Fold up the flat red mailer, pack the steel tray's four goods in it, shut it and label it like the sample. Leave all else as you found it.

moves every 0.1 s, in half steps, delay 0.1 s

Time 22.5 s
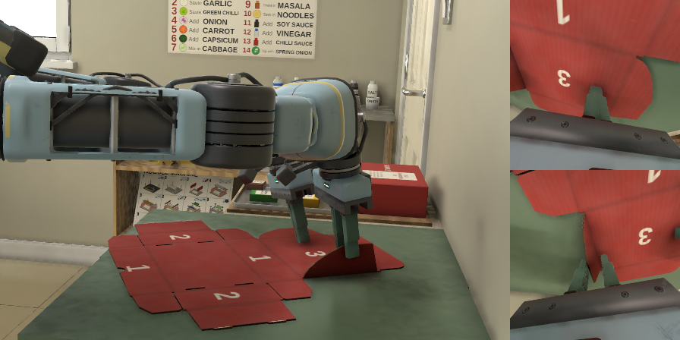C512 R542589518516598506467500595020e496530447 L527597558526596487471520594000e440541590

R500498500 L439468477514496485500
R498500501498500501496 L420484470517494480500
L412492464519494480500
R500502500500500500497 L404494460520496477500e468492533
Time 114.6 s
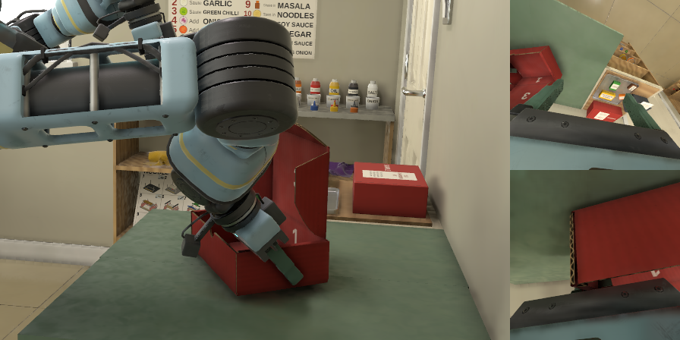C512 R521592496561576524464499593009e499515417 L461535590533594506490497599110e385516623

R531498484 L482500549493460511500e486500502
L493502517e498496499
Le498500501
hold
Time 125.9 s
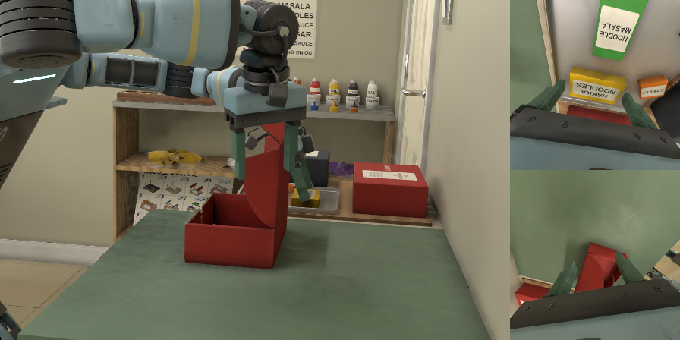C512 R507556510504599517409510460070e436504465 L533591623534594496512500599104e459536677

hold
hold
L500498500500500500497
hold
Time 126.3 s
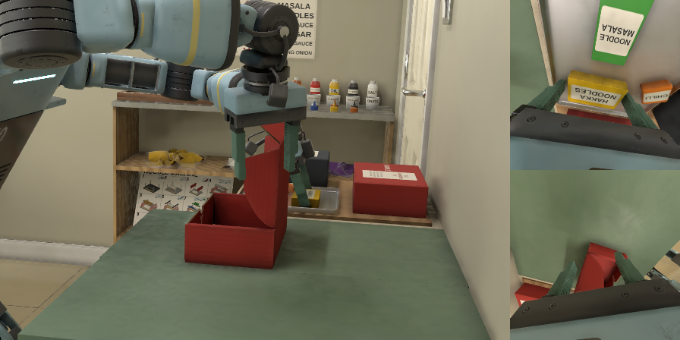C512 R507556510504599517409510460070e436504465 L533593623534594496512499599104e459537677

L500500500500500500497
L500500500
L500500500500500500497
hold
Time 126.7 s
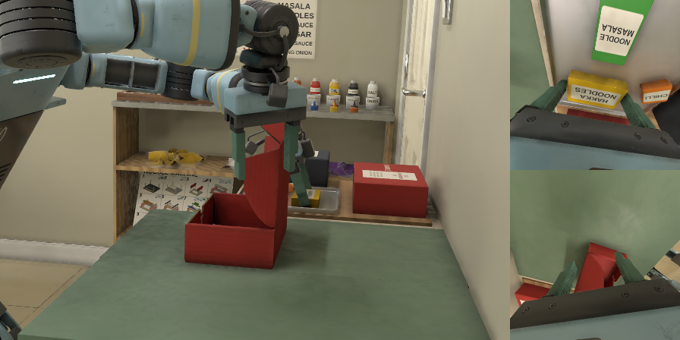C512 R507556510504599517409510460070e436504465 L533593623534594496512499599096e459537677

L500500500500500500497
hold
L500500500500500500497
hold
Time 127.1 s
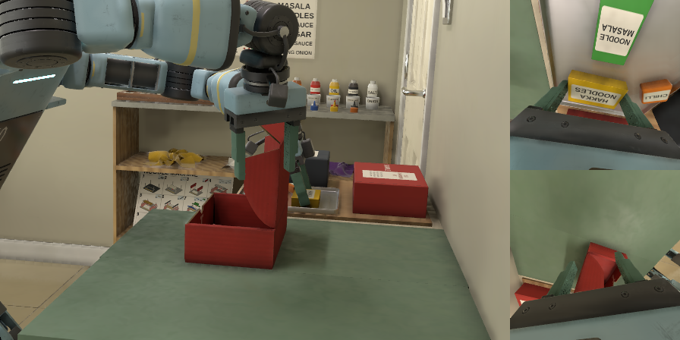C512 R507556510504599517409510460070e436504465 L533593623534594496512499599093e459537677

L500500500500500500497
hold
L500500500500500500497
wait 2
L493472496
L483444491498500501500e499472509
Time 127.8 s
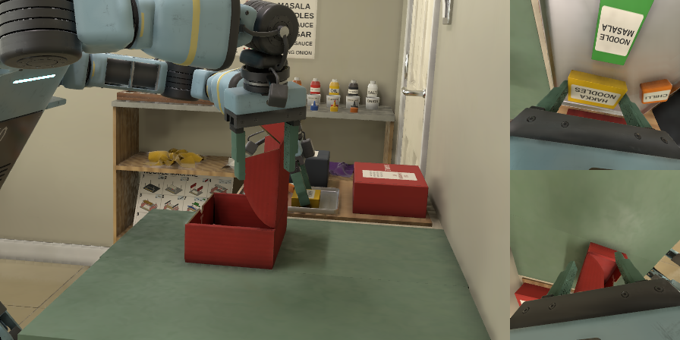C512 R507556510504599517409510460070e436504465 L533593623534594496512499599089e459537677

L461430476e497464511
L438436462
L417456448
L407478441
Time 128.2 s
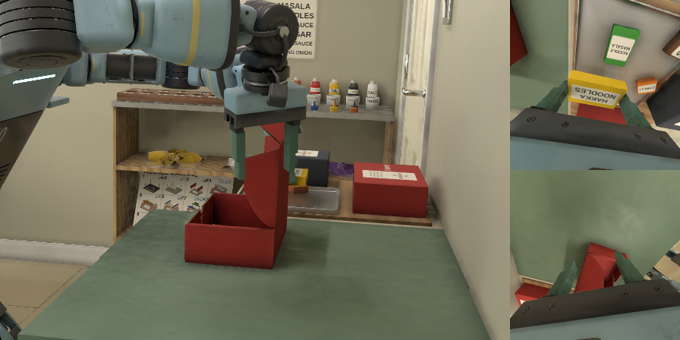C512 R507556510504599517409510460070e436504465 L523579616534594495512500599089e458531680

L401490436
L401492434e510494484
L409494427e519492467
L422494417e528496448
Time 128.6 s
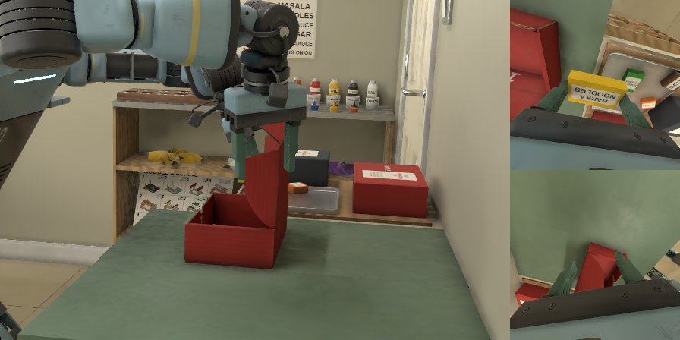C512 R507556510504599517409510460070e436504465 L503577602534594495512500599089e459530678

L444498404e536498420
L464500394501500502500e538500405
L476500386e534500393
L481498382e528498385
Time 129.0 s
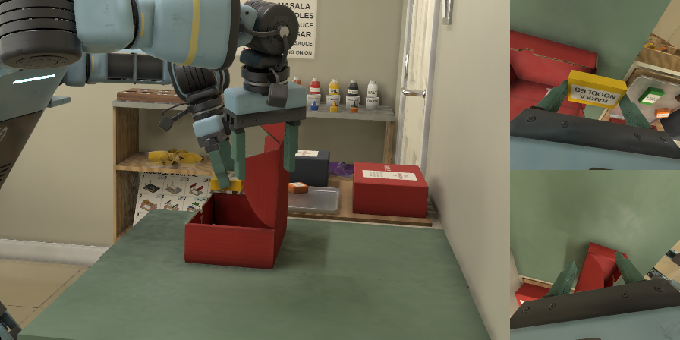C512 R507556510504599517409510460070e436504466 L492577581534594496512500599089e466529663

L483498382e519498383
L485500383e509500386
L495506395e502502395
L511516411e496506411
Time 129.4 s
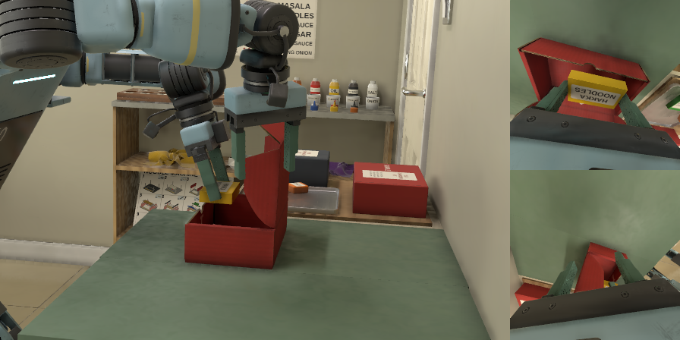C512 R507556510504599517409510460070e436504466 L489576556533594496512500599089e471529638

L536528439
L558540464
L569548479
L564550485
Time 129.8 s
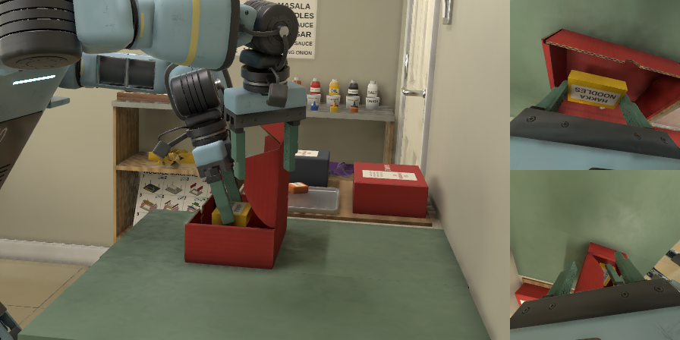C512 R507556510504599517409510460070e436504465 L498583544533594496512500599089e470532623

L545552490
L524552497
L511542501
L502530501e498510501
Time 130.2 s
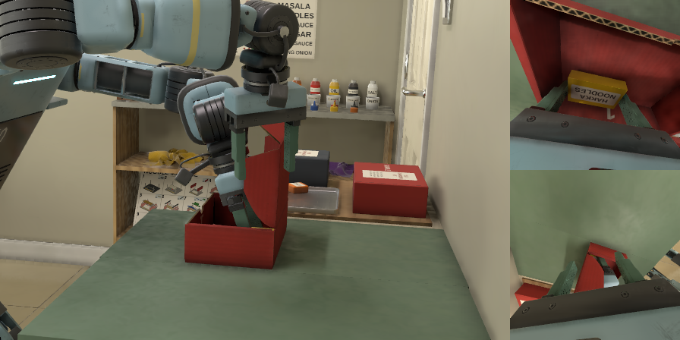C512 R507556510504599517409510460070e436504465 L506594542533594496512500599089e468538619

L501514502
hold
hold
L500500500
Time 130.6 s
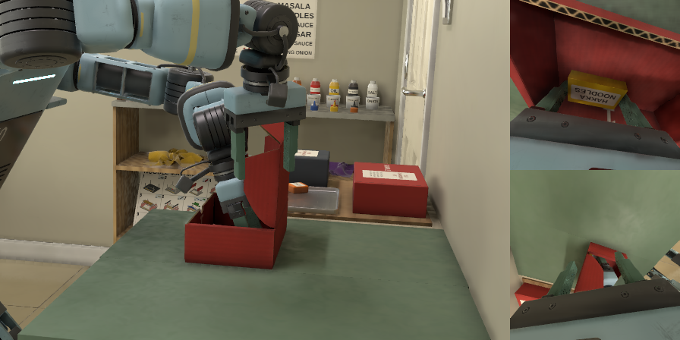C512 R507556510504599517409510460070e436504465 L506596542534594496512500599089e468539619

hold
hold
hold
L500500500500500500512
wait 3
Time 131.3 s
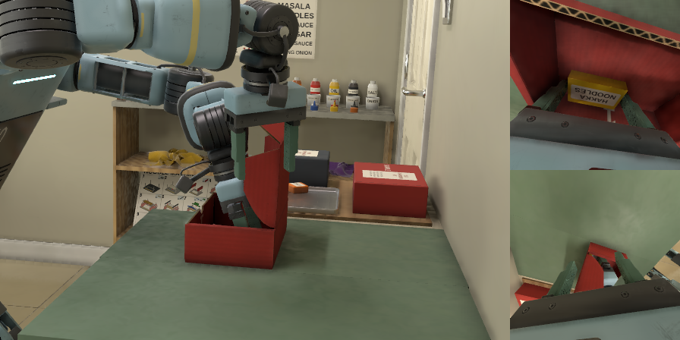C512 R507556510504599517409510460070e436504465 L506596542534594496512500599101e468539618

hold
L498484501
L492460502
L467440510
